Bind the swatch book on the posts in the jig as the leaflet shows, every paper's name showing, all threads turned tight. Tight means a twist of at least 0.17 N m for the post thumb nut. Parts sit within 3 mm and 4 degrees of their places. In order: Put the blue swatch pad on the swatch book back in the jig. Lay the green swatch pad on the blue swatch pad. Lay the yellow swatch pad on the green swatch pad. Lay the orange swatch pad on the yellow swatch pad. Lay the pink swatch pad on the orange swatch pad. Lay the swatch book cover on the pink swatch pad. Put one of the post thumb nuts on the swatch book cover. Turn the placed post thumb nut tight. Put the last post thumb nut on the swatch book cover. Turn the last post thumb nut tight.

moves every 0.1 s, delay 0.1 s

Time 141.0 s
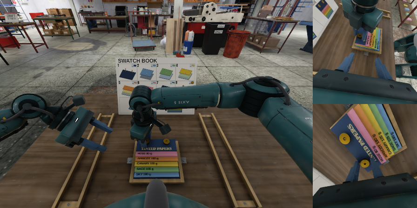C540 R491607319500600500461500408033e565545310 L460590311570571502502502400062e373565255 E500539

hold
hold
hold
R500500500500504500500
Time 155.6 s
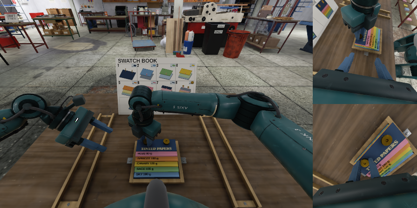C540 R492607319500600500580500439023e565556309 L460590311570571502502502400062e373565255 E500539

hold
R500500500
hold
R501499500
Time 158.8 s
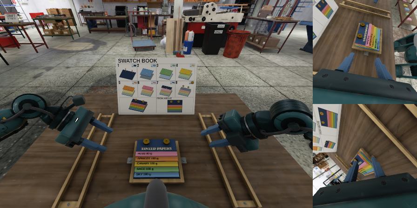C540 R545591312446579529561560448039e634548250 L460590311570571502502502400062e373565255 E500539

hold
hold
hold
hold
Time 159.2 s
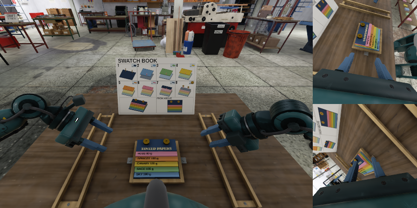C540 R545591312446579529561560448039e634548250 L460590311570571502502502400062e373565255 E500539

hold
hold
hold
hold
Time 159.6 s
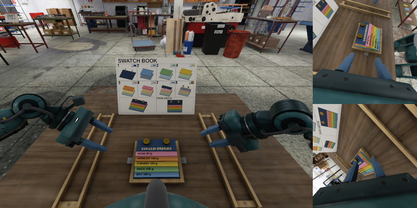C540 R545591312446579529561560448039e634548250 L460590311570571502502502400062e373565255 E500539

done
